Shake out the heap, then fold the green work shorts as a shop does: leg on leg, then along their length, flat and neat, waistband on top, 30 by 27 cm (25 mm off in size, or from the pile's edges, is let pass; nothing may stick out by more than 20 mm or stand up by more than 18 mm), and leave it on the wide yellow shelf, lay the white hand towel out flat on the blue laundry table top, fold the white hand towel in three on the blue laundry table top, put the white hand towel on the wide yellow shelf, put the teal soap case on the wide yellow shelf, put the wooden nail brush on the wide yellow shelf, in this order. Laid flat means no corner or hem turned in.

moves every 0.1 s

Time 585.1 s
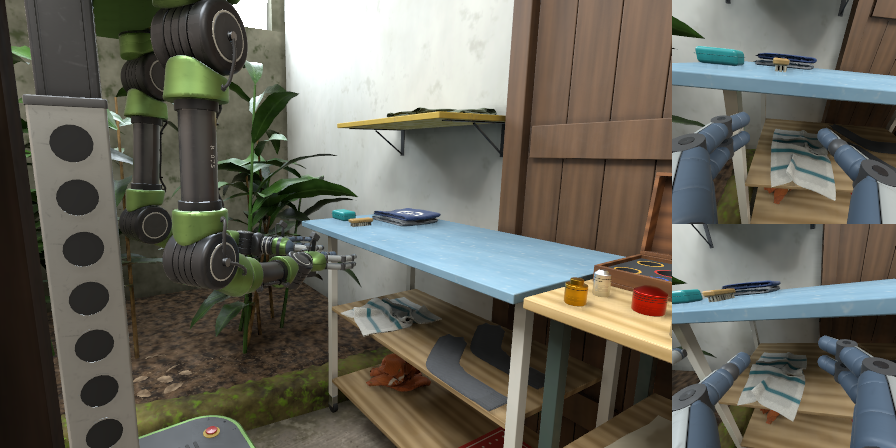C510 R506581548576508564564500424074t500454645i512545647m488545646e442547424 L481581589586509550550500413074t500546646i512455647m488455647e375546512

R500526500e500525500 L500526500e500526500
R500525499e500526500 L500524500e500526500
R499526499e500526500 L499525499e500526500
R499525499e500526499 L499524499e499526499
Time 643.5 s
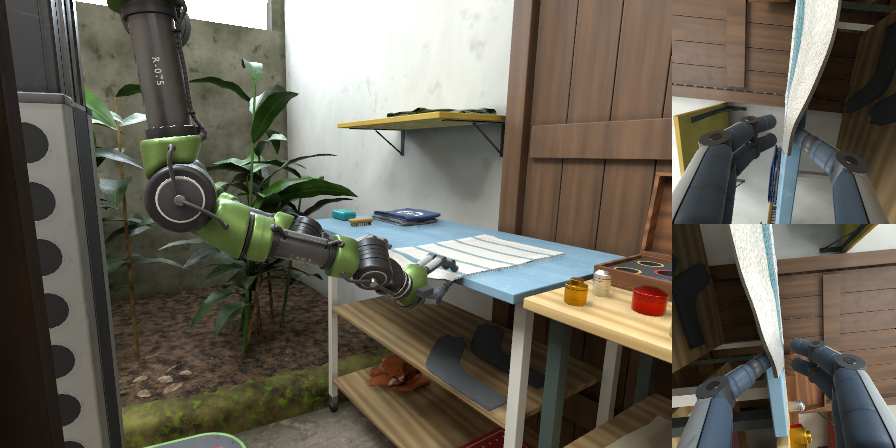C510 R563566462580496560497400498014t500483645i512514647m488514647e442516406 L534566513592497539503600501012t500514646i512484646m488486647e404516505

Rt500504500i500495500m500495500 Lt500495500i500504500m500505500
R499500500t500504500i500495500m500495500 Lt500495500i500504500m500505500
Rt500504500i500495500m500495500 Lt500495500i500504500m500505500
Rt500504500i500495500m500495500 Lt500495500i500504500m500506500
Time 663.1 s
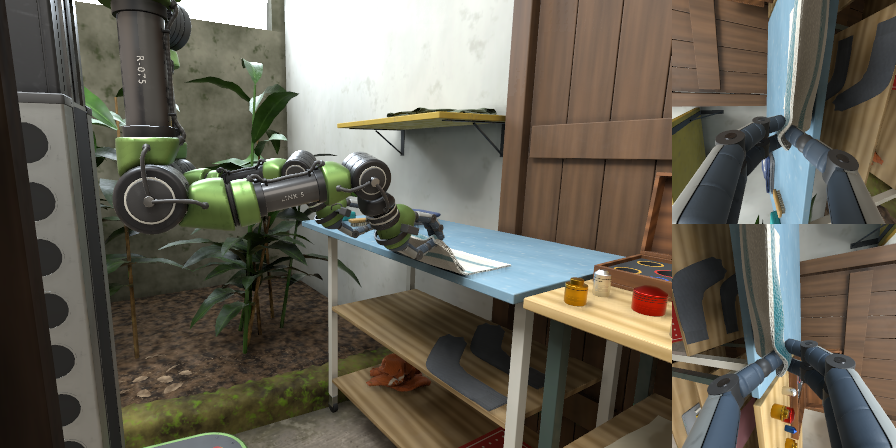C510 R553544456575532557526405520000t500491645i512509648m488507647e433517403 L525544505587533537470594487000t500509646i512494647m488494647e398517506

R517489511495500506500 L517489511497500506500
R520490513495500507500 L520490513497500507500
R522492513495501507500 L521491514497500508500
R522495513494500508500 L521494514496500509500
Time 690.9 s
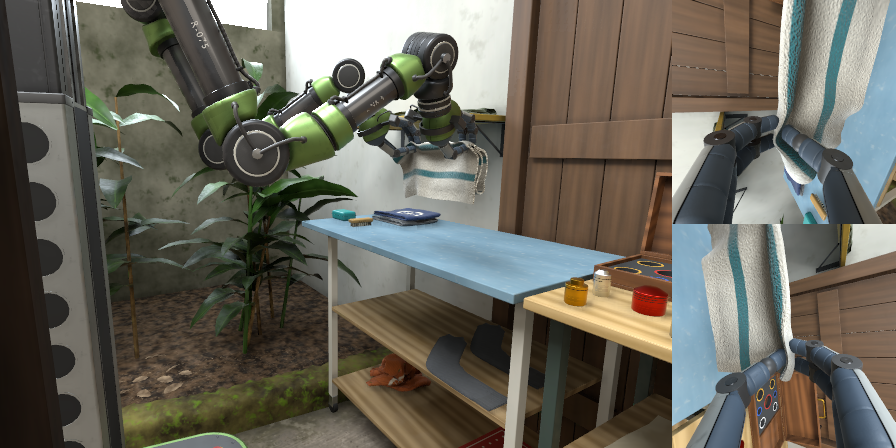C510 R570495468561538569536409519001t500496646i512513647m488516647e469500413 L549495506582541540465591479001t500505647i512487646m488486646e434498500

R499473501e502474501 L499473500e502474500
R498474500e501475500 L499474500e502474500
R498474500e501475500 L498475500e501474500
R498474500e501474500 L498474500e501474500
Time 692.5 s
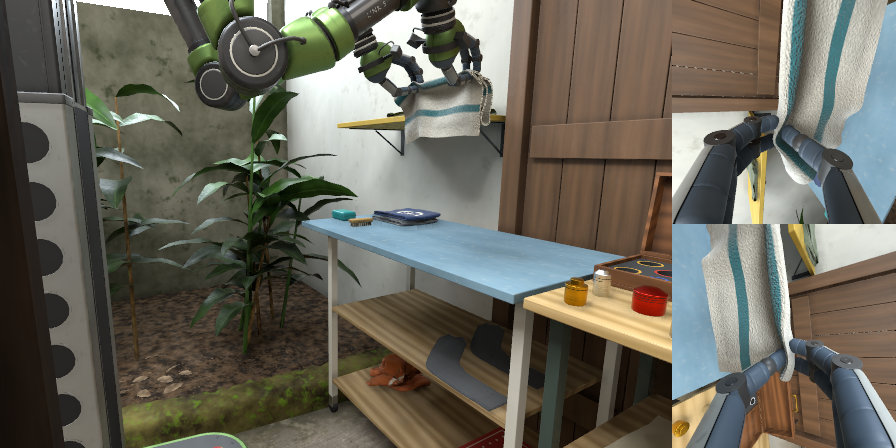C510 R570459468561539570536409520001t500496646i512513647m488516647e469464413 L549459506582541540465591479001t500505647i512487646m488486646e434462500

R498486500e499482500 L498486501e499482501
hold
hold
hold
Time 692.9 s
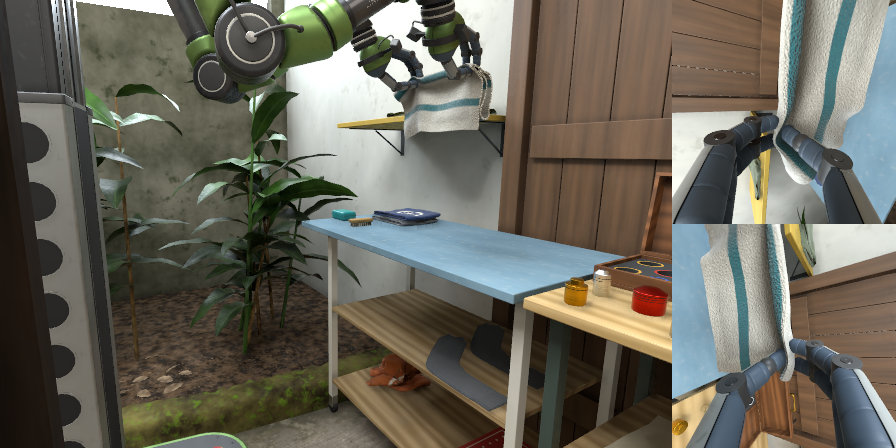C510 R570457468561539569536409520001t500496646i512513647m488516647e469460413 L549457506582541540465591479001t500505647i512487646m488486646e433457500

hold
hold
hold
hold
B500500504
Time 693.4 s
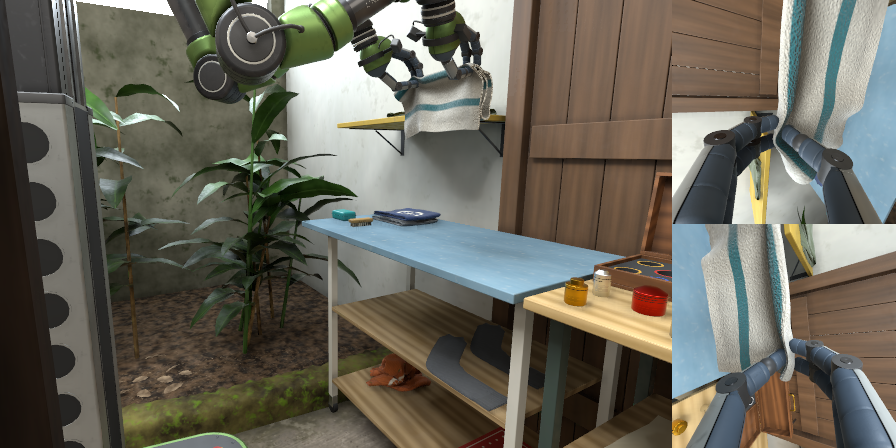C510 R570457468561539570536409520001t500496646i512513647m488516647e469460413 L549457506582541540465591479001t500505647i512487646m488486646e433457500

B500500516
B500500532
B499500548
L498499502 B499501559
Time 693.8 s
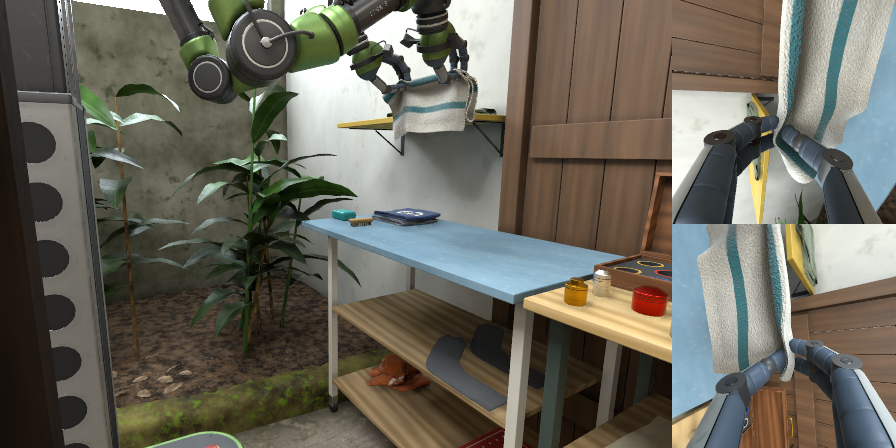C510 R567457487553538576533409523001t500496646i512513647m488516647e471460419 L542457522577541549467591476001t500505647i512487646m488486646e428457503

B499501566
B500501568
B500500566
B499500558
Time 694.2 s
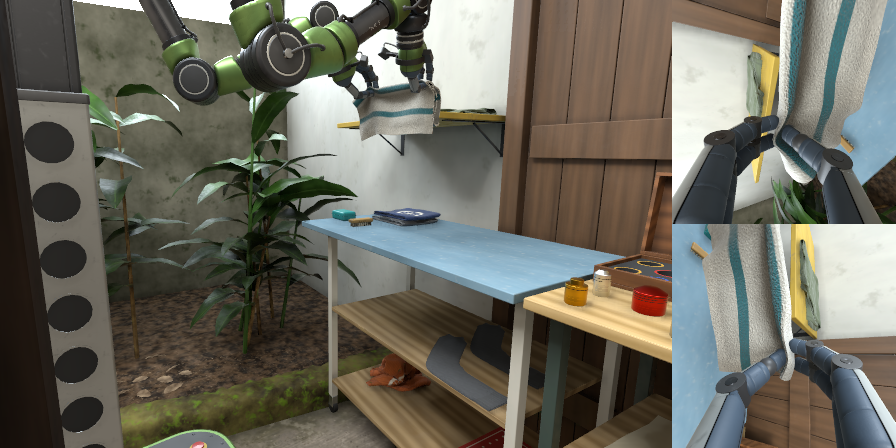C510 R555457521537539585528409529001t500496646i512513647m488516647e475460435 L523457550566541563473591469001t500505647i512487646m488486646e417457508

B499501546
B500501530
B500500514
hold
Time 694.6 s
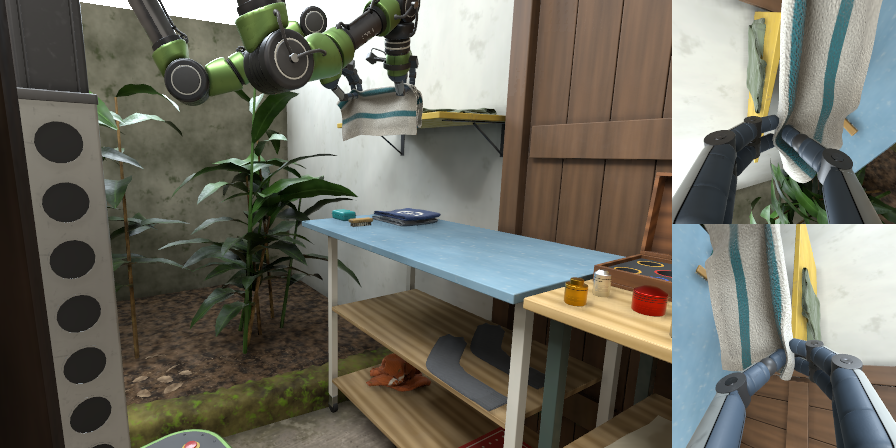C510 R549457532530539587526409532001t500496646i512513647m488516647e476460442 L515457559561541568475591468001t500505647i512487646m488486646e410457510

hold
hold
hold
hold
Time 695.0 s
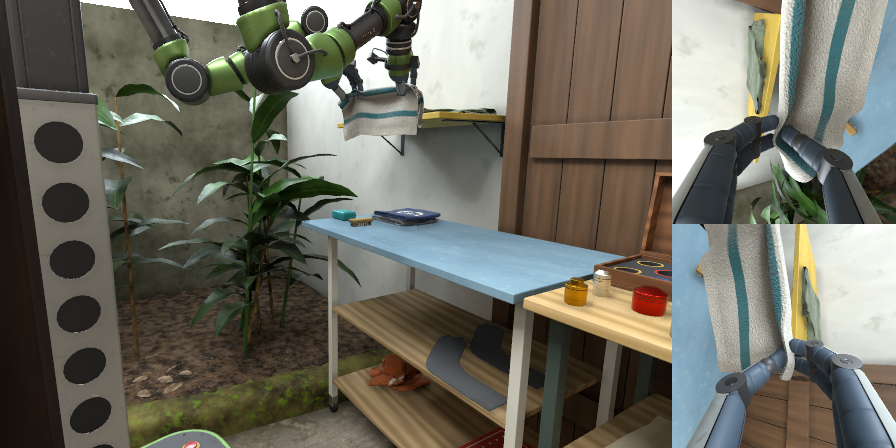C510 R549457532530538587526409531001t500496646i512513647m488516647e476460442 L516457558561541568475591468001t500505647i512487646m488486646e410457509

hold
hold
hold
hold
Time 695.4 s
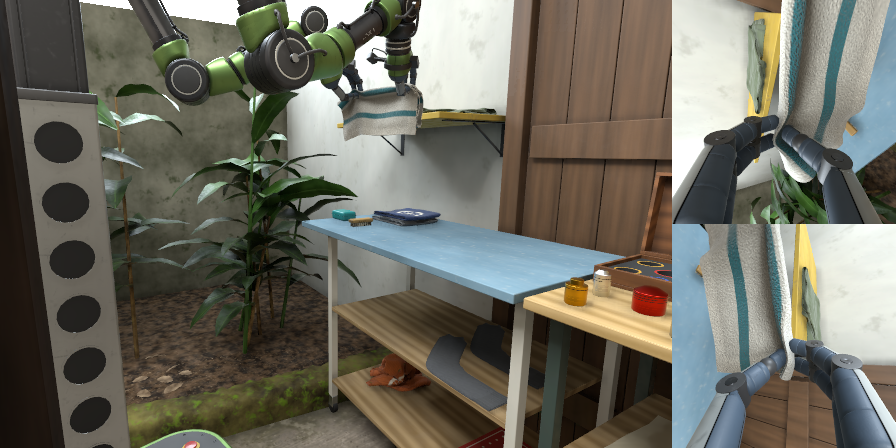C510 R549457532530539587526409531001t500496646i512513647m488516647e476460442 L515457558561541568475591468001t500505647i512487646m488486646e410457510

R498498506499502501500 L500498508499502501500
R496497514498504502500 L501498518499504502500
R494496525497507503500 L503496532498506503500
R493496533497509504500 L504496541497508504500
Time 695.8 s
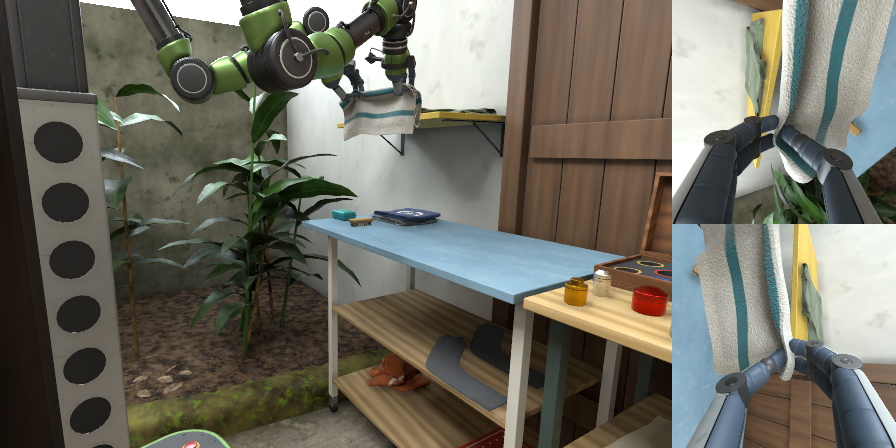C510 R549457537534541584530410532001t500496646i512513647m488516647e477459445 L517457565563543564471590468001t500505647i512487646m488486646e412456512

R493495538496510505500 L504495547496510505500
R493495539496510505500 L504494549495511506500
R492494538496510505500 L505494548496511506500
R492494538496510505500 L505494548496510505500
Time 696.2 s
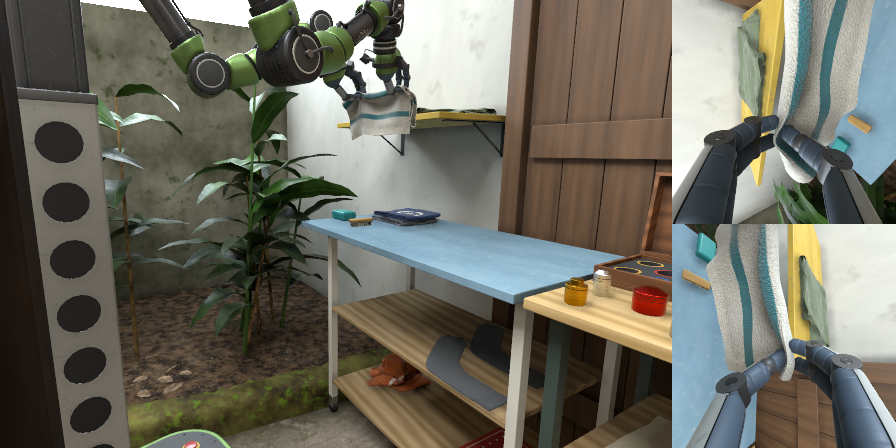C510 R547455551541548578540414532001t500496646i512513647m488516647e479455455 L519455582567551553461586467001t500505647i512487646m488486646e418451523

R492494537496511505500 L505494547496510505500
R493494538496511505500 L505494547496510505500
R493494538496511506500 L505494548496510505500
R493494538496510506500 L505494548496510506500
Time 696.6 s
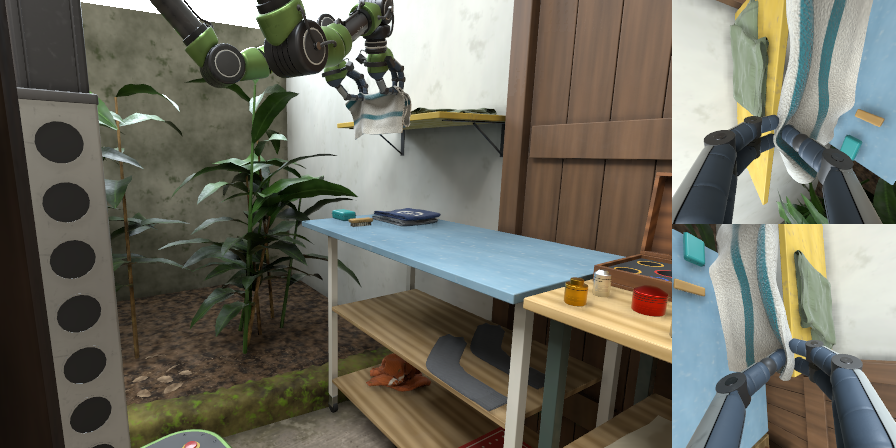C510 R545454565548554569550419530001t500496646i512513647m488516647e481448466 L522454599570558542451582469001t500505647i512487646m488487646e424443535

R493494538496510506500 L506494548496511506500
R493494538496510505500 L506494547496511506500
R493494538496511505500 L506494547496510505500
R493494536496511505500 L506494546497510505500
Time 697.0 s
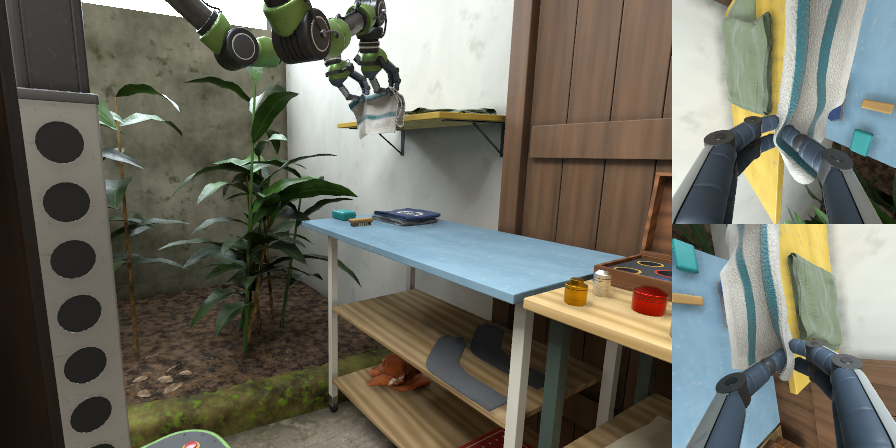C510 R543452578552561559558424527001t500496646i512513647m488516647e483439479 L524453616570565530442576471001t500505647i512487646m488487646e430429549

R494495530496509505500 L505494538497508504500
R495496522497506503500 L502495529498506503500
R497497512499504502500 L500496515499504502500
L499497505
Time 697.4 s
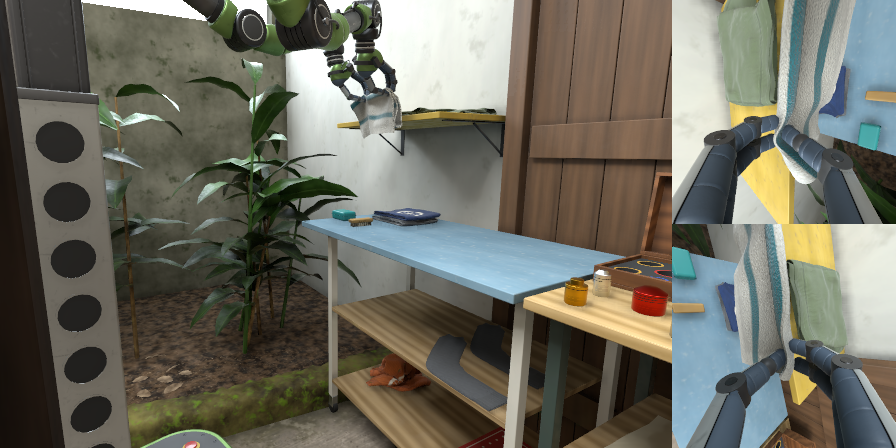C510 R542452587554565553563427525001t500496646i512513647m488516647e484430487 L526452626570568522437573474001t500505647i512487646m488487646e434413559

hold
hold
hold
hold
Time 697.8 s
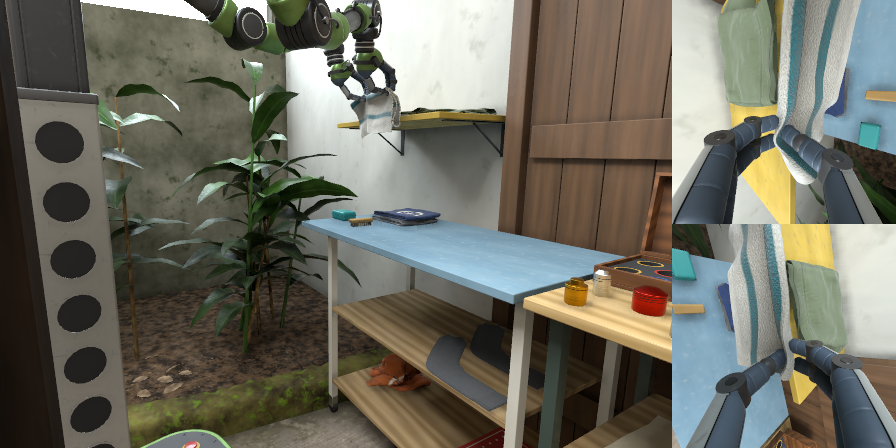C510 R542451586554565553564427524001t500496646i512513647m488516647e484429488 L526452626570568522437573474001t500505647i512487646m488487646e434412559

hold
R500499498
L499498497
R500499497
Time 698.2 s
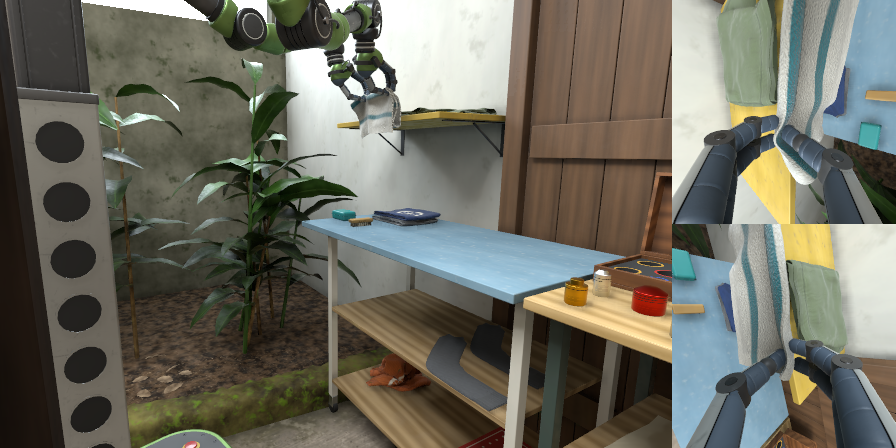C510 R542452586554565553564427524001t500496646i512513647m488516647e484429488 L526452626570568522437573474001t500505647i512487646m488487646e434412559

hold
hold
hold
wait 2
B503503503
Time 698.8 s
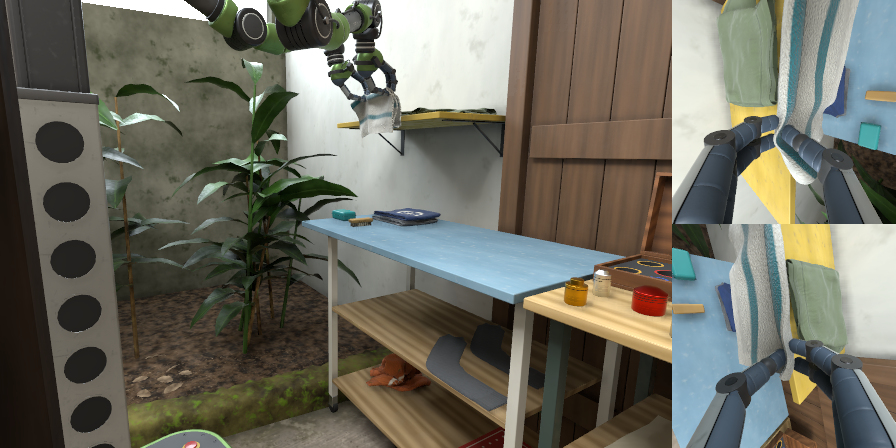C510 R542452586554565553564427524001t500496646i512513647m488516647e484429488 L526452626570568522437573474001t500505647i512487646m488487646e434412559

B511511511
B521522521
B530532530
B534537535
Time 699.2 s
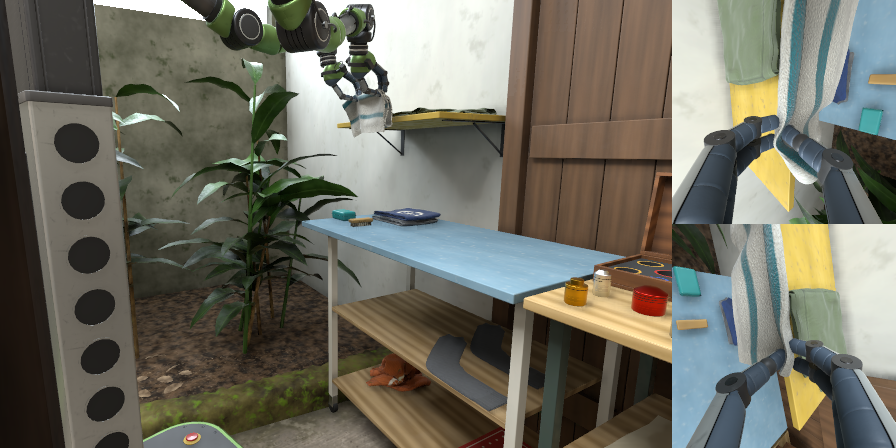C510 R535451603551565557562427527001t500496646i512513647m488516647e481429504 L516450642568568527438573472001t500505647i512487646m488487646e428412573

B534537535
B528531530
B519521520
B508508509
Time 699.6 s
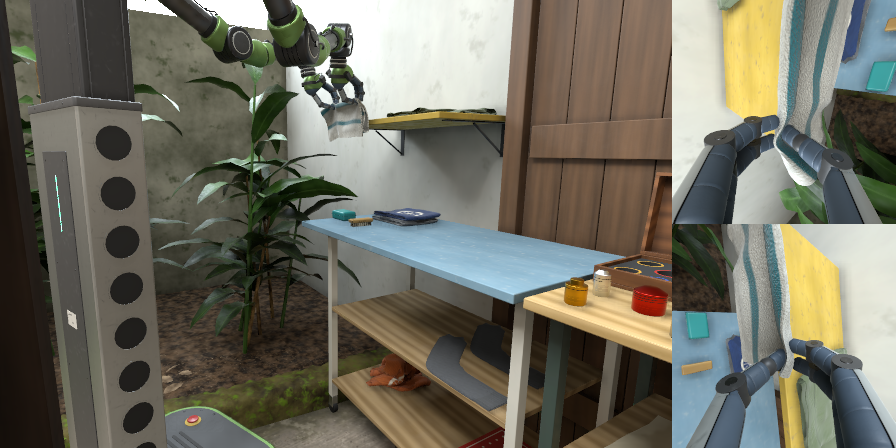C510 R518453639546566560559427534001t500496646i512513647m488516647e475430529 L496454676566568531442573465001t500505647i512487646m488487646e416413593

L503491483
hold
hold
hold
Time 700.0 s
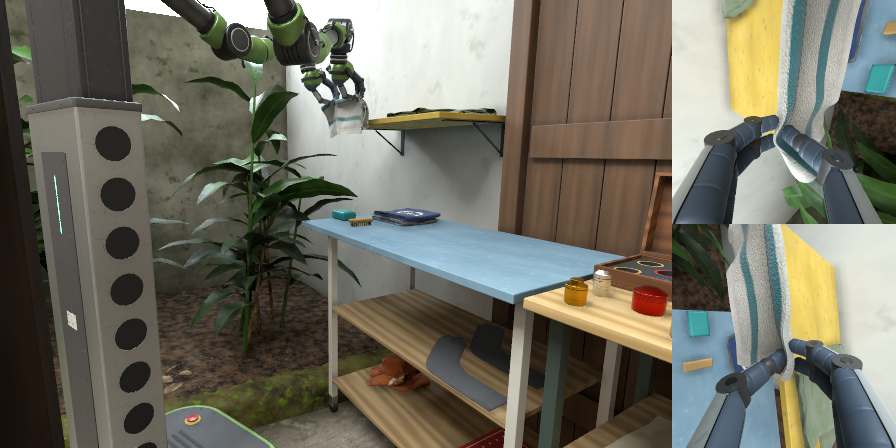C510 R519451632546565561560427533001t500496646i512513647m488516647e475430528 L498450670566568533441574466001t500505647i512487646m488487646e416413592

hold
hold
hold
hold
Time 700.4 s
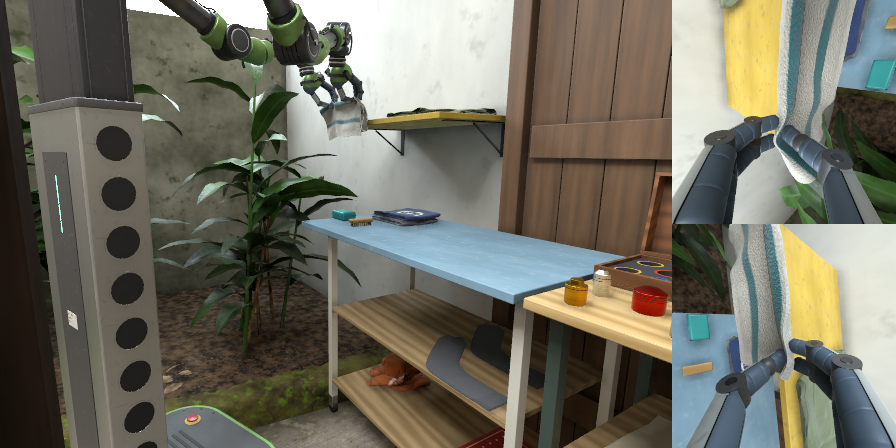C510 R518452637546565560559427534001t500496646i512513647m488516647e475429530 L496453674566568532442573465001t500505647i512487646m488487646e416412593

hold
hold
hold
hold
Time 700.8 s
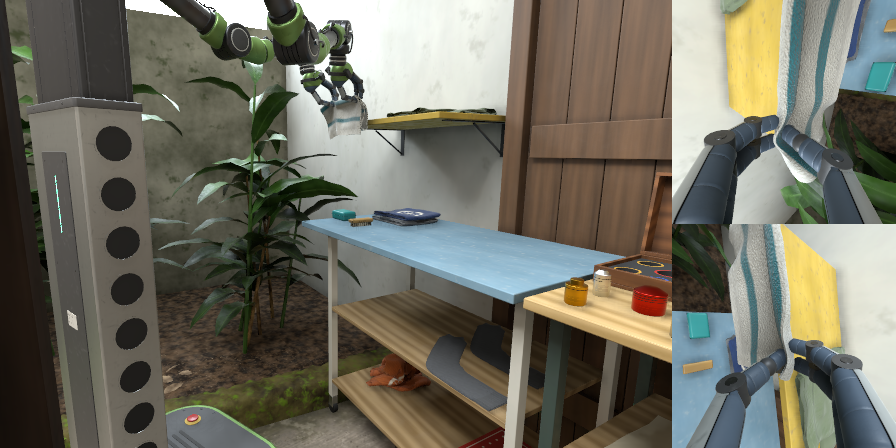C510 R519451635546565561559427533001t500496646i512513647m488516647e475430529 L497451672566568533441573466001t500505647i512487646m488487646e416413593

R499500501
L498500499
hold
hold
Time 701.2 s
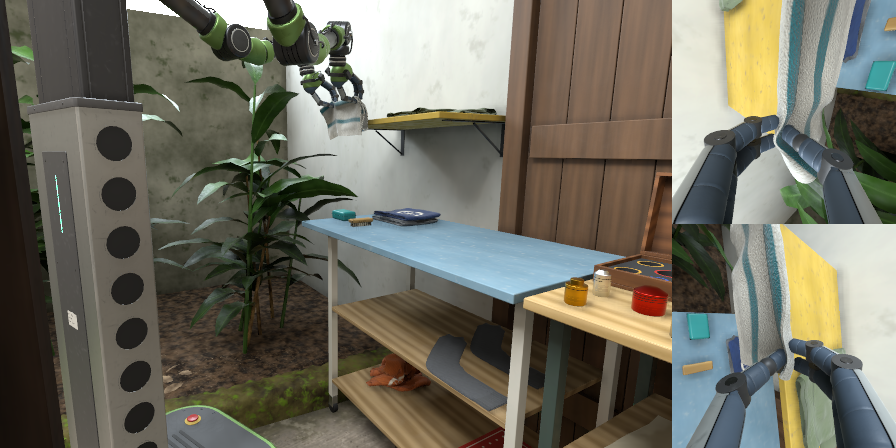C510 R518452636546565561559427533001t500496646i512513647m488516647e475430529 L496452673566568532441573465001t500505647i512487646m488487646e416413593

L500497496
hold
hold
hold
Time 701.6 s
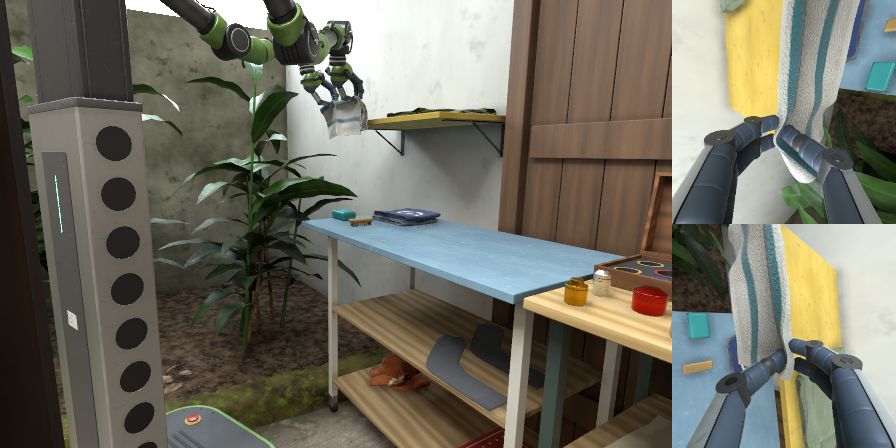C510 R518452635546565561559427533001t500496646i512513647m488516647e475430529 L497451672566568532441573466001t500505647i512487646m488487646e416413593

hold
hold
hold
hold
